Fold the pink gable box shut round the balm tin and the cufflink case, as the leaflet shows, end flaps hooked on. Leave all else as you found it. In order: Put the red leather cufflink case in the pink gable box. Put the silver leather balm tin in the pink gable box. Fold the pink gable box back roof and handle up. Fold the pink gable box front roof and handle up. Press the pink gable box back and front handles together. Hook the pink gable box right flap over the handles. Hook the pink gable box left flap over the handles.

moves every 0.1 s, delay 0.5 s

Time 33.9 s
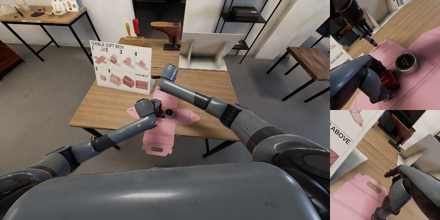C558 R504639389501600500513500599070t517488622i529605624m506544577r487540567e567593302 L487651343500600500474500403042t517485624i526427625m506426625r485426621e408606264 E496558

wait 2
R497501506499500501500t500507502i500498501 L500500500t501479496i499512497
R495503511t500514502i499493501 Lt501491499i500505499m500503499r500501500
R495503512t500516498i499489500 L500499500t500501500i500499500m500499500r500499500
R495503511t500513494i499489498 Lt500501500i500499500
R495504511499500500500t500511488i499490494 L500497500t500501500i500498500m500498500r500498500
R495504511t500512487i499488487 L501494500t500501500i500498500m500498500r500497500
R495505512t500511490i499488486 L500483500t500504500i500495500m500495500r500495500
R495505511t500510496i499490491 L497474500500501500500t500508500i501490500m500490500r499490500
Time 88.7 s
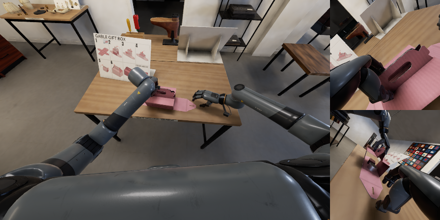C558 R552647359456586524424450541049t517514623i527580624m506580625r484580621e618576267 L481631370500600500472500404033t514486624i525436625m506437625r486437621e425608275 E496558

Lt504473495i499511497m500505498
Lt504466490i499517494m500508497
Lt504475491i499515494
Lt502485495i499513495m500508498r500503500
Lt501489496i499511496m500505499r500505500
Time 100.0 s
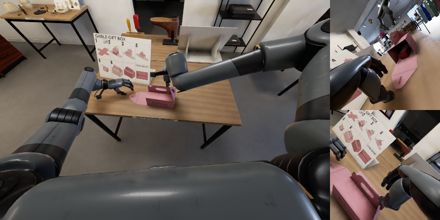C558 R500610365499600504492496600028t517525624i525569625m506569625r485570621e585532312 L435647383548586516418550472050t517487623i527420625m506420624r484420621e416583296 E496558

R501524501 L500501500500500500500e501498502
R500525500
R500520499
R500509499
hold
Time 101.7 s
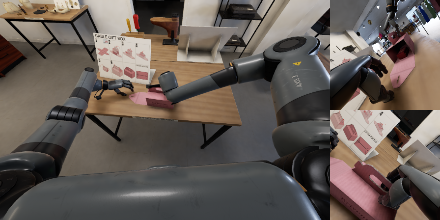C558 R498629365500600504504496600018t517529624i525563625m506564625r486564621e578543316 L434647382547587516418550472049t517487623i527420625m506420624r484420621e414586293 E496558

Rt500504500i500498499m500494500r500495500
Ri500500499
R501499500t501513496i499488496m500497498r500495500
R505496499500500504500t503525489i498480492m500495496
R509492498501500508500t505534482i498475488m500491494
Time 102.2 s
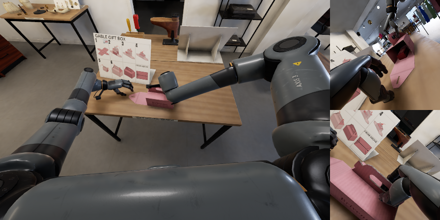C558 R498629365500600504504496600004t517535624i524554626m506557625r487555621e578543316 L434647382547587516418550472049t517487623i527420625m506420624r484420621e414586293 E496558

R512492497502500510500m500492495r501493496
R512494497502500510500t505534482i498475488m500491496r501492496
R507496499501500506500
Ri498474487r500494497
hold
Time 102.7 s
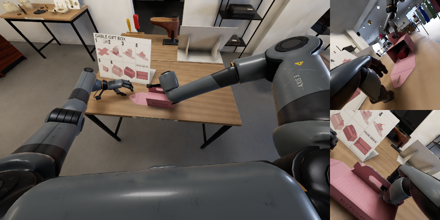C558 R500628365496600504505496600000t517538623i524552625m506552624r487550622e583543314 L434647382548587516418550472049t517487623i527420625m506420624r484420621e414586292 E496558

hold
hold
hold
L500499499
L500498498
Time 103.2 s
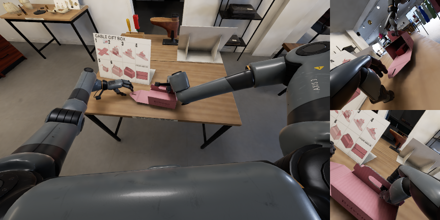C558 R503626365485599506505495600000t517538623i524552625m506551624r487548621e589543311 L434647382547587516418550472049t517487623i527420625m506420624r484420621e414586293 E496558

hold
L500499500
R501499499500500501500
hold
L506500499
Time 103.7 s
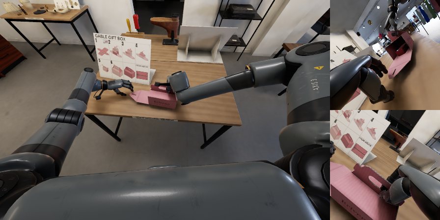C558 R503626365485599506505495600000t517538623i524552625m506550624r487548621e589543311 L434647382547587516418550472049t517487623i527420625m506420624r484420621e413587291 E496558

Rt506535481m500493496 L520501497500501500500
L531502496500502500500
L531500496
L525496497
L514489499500498500500
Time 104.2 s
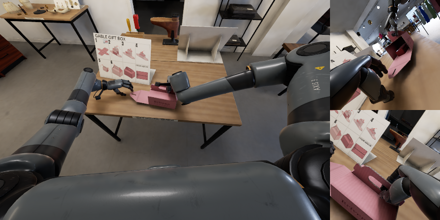C558 R503626364484599506505495600000t517538623i524552625m506550624r487548621e589543311 L434647382547587516418550472049t517487623i527420625m506420624r484420621e413588291 E496558

R497500500500500498500 L504482502500496500500
R493501501499500494500e486495508 L498475503501496499500
R490503502499500491500e477495511 L501470503501497499500
R488504502499500491500 L510469502500497500500e491501492
R490504501499500492500 L520469501499497501500
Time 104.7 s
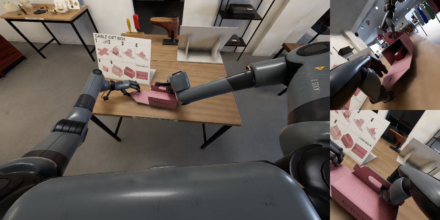C558 R503626364485599506505495600000t517538623i524552625m506550624r487548621e589543311 L448646380547587515417550473050t517487623i527420625m506420624r484420621e414596284 E496558

R495503500499500495500 L526470499499496501500
R500503499 L525477497500497501500
L515488498500499501500
Rm500494497 L504497500
hold
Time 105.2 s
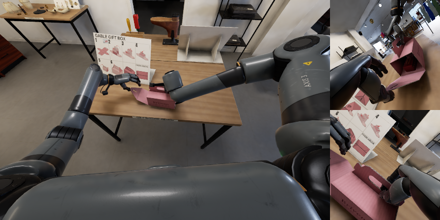C558 R499628365497600504505496600000t517538623i524552625m506551624r487548621e579542316 L452631382546587518419550468050t517487623i527420625m506420624r484420621e410597279 E496558

hold
R500500500
hold
L510495500499499500500
L523489500499498501500
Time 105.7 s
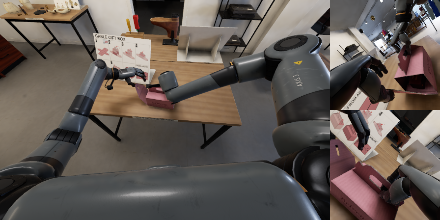C558 R498629365500600504505496600000t517538623i524552625m506551624r487548621e578542316 L459623381544588519420548464050t517487623i527420625m506420624r484420621e409598278 E496558

L530488499499498502500
L530490497499497502500
L527493496499497501500
L524496495499498501500
L519499496
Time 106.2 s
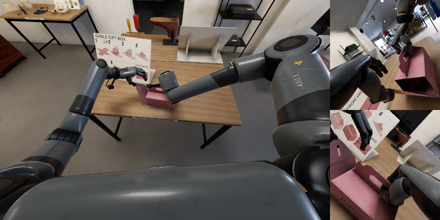C558 R499629365500600504505496600000t517539623i524552625m506551624r487548621e578542316 L464621381543588519420547463050t517487623i527420625m506420624r484420621e410598279 E496558

L515501497
L512503497
L512505497t500499500
L508504498
hold
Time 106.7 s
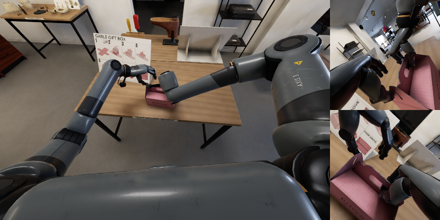C558 R498629365500600504505496600000t517539623i524552625m506551624r487548621e578542316 L478618379540590519420544459050t517487623i527420625m506420624r484420621e413600279 E496558

Lt501498500
L501501500
R499500500t505530485i498478489m500495497r500495498 L500501500
R499499500t502513495i499490496m500498499r500498499 L492499501t502497501
Rt500499500i500501500m500501500r500501500 L481496502
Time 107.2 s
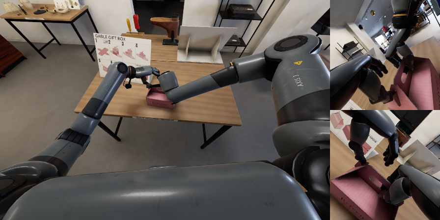C558 R499629365500600504505496600000t517539623i524552625m506551624r487548621e578543316 L483619378540590519420544459051t516488623i527420625m506420624r484420621e415601279 E496558

Rt500499500i500501500m500501500 L475493502t501499500
R500498500t500499500i500501500m500502500r500502500 L475492500t500501500
R500490500t500499500i500502500m500502500r500502500 L476491498
R500481499t500497500i500504500m500505500r500505500 L476491497
R501472499t500491499i501513499m500511500r499513500 L476490496
R501464499t500487500i501514499m500513500r498517501e507478495 L477489496
R508459495t500484500i502517499m500517500r498519500e513475491 L477489495
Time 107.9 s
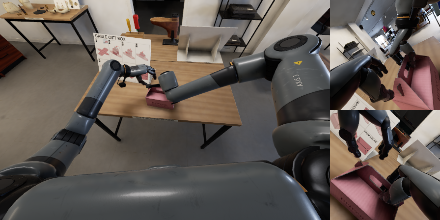C558 R498629365500600503504497600001t517536624i524554626m506553624r487550621e578542316 L473617379540590519420544459048t517485624i527420625m506420624r484420621e411599278 E496558

R519460490t500484501i501515500m500516501r498517499e525474484 L477490494
R531468484t500491500m500512500 L478489493
R540478480m500506500r499506500 L480489493
R545486478 L487492496
R545492478 L495497499
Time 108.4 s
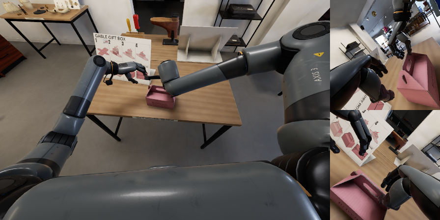C558 R500612364500600504504496600030t517523623i526570625m506568624r485569622e582533313 L460611377540590519420544459049t517486624i527420625m506420624r484420621e405597275 E496558

R530497485499500500500
R512499494 L500500500
hold
hold
hold
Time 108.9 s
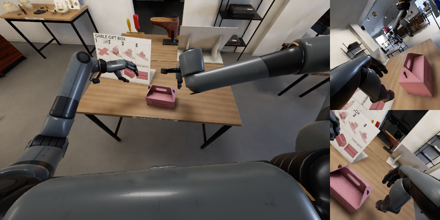C558 R521600354500600504504496600049t517514623i527580625m506580624r484580621e603526297 L451607374540590519420544459049t517486624i527420625m506420624r484420621e401596273 E496558

hold
hold
hold
hold
hold
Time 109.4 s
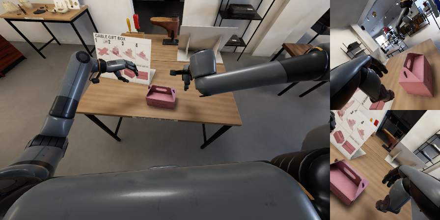C558 R524600353500600503504497600049t517514623i527580625m506580624r484580621e606526294 L451607374540590519420544459049t517486624i527420625m506420624r484420621e401596273 E496558

hold
hold
hold
hold
hold
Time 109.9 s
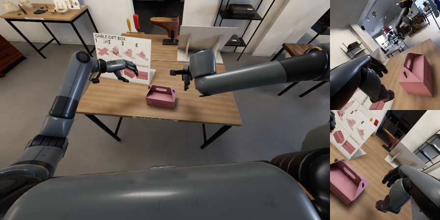C558 R524600353500600503504497600049t517514623i527580625m506580624r484580621e605526294 L451607374540590519420544459049t517486624i527420625m506420624r484420621e401596273 E496558

hold
hold
hold
hold
hold
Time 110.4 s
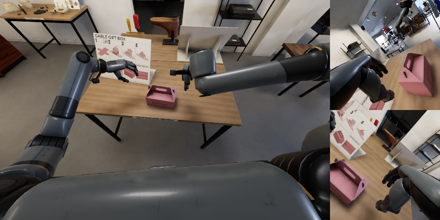C558 R524600353500600503504497600049t517514623i527580625m506580624r484580621e605526294 L451607374540590519420544459049t517486624i527420625m506420624r484420621e401596273 E496558

hold
hold
hold
hold
hold
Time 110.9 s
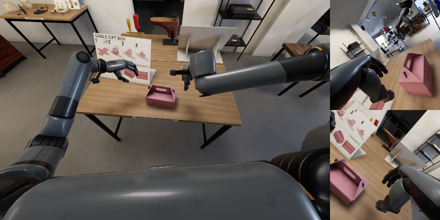C558 R524600353500600503504497600049t517514623i527580625m506580624r484580621e605526294 L451607374540590519420544459049t517486624i527420625m506420624r484420621e401596273 E496558

done
